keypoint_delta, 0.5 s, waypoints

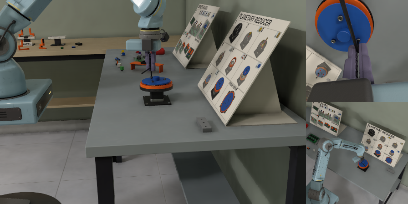R -10 241 1171, 0 100 0, -95 1 30, 3. Camera 349, -1 29 96, 100 2 0

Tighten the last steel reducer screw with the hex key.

R497502500479500488521500512
